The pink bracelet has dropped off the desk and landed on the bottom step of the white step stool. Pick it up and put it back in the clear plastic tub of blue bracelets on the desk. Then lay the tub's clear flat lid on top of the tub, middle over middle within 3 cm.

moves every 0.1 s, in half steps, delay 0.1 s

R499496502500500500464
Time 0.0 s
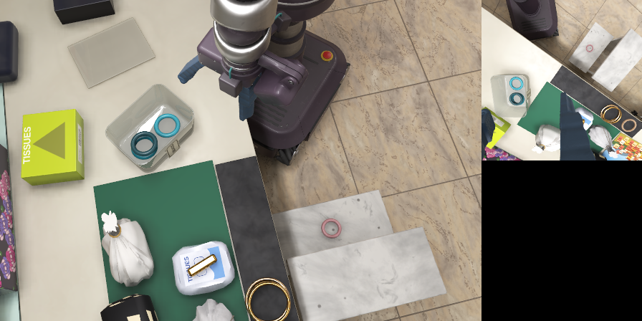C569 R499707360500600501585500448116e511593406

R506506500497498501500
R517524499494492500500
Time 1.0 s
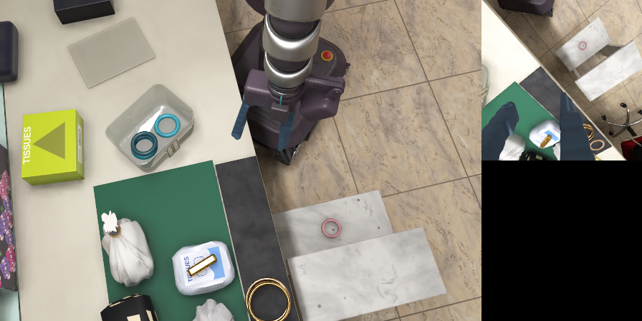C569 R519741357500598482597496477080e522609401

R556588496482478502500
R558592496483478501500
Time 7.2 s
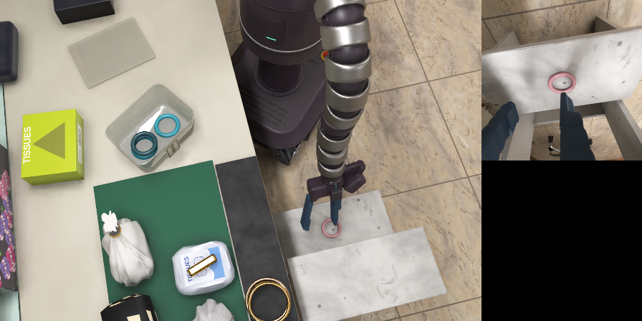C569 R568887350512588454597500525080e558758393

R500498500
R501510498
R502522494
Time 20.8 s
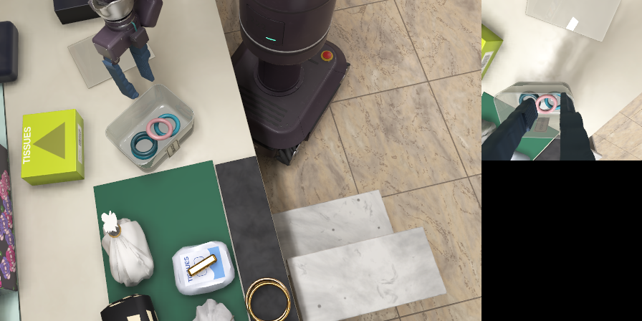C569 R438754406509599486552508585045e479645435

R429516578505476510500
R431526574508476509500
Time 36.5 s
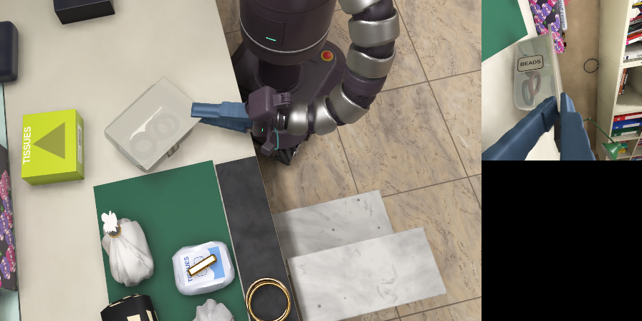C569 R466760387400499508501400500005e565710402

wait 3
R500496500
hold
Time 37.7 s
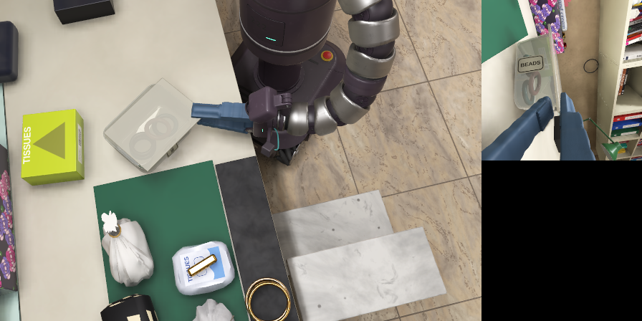C569 R467760386400499508501400500016e565710402

R503486503
R509484503500500500508
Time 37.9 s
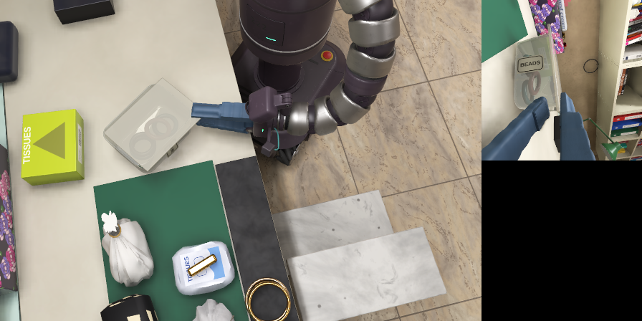C569 R467760387400499508501400500024e565710402

R522488503
R538488506500500500531
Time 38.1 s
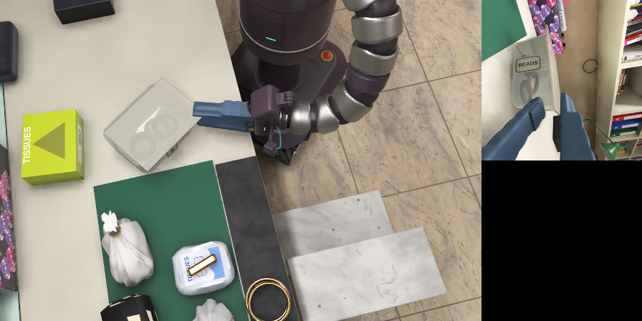C569 R468758387400499507501400500032e566709403

R555484512
R563474519
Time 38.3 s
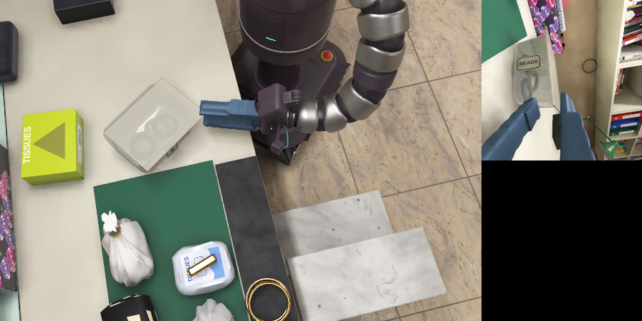C569 R473757387400499507501400500050e569708404

R559466526
R548464527
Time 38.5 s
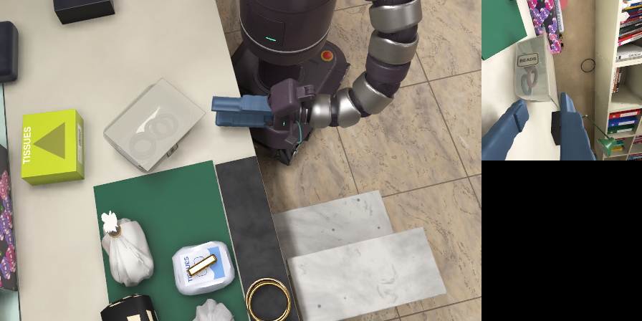C569 R481754389400500507500400500062e575705407

R531472521
R515482511
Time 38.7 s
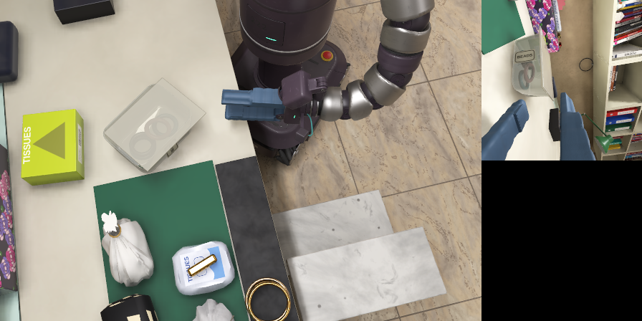C569 R486751391400500506500400500062e581702411

hold
R501496504
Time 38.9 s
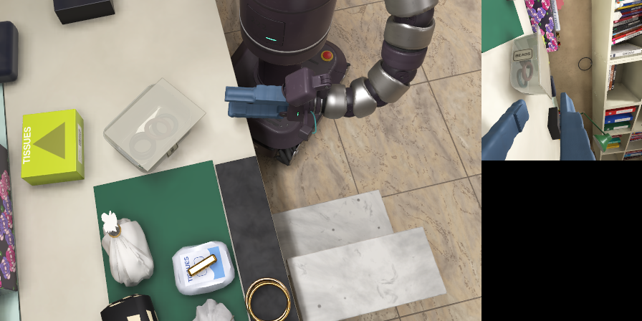C569 R487750392400500507500400500062e582701413

hold
hold
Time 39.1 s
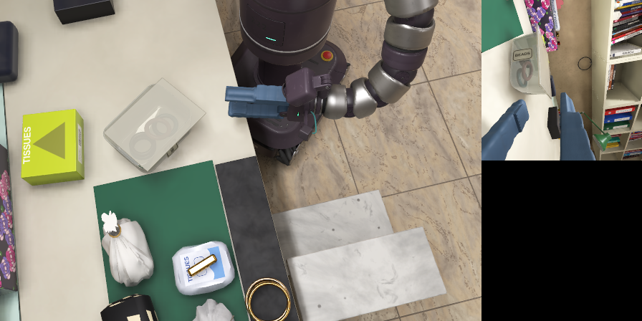C569 R487750392400499507501400500062e582701413

hold
hold
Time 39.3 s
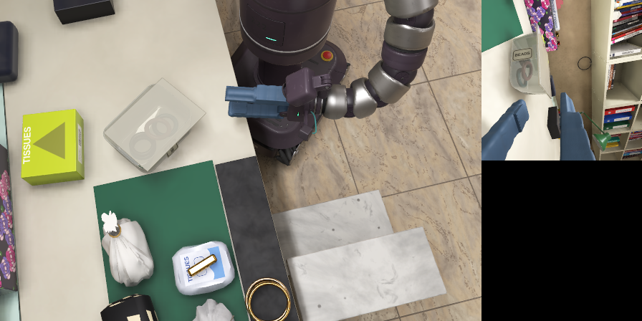C569 R487750392400499507501400500062e582701413

hold
hold
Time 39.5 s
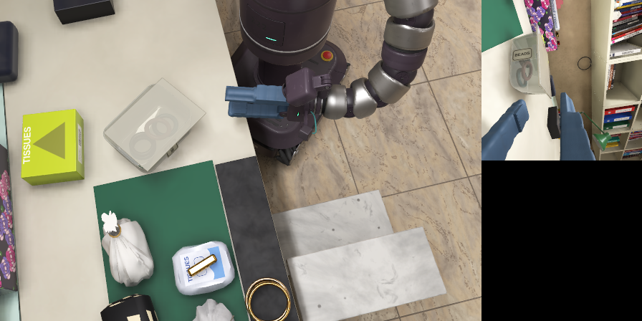C569 R487750392400499507501400500062e582701412

hold
hold
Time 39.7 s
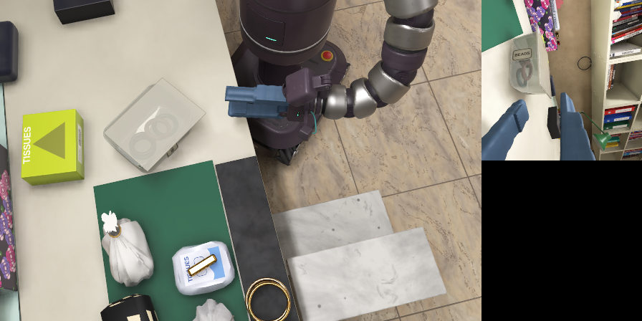C569 R487750392400499507501400500062e582701412

hold
hold
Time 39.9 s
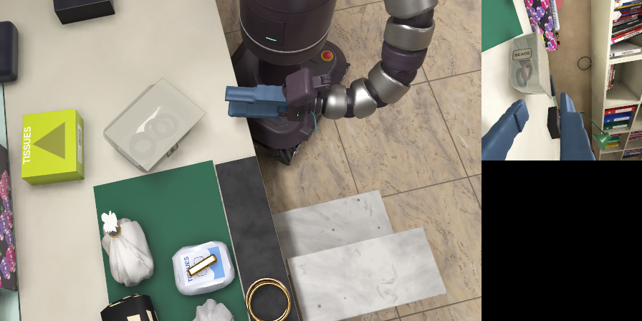C569 R487750392400499507501400500062e582701412

done
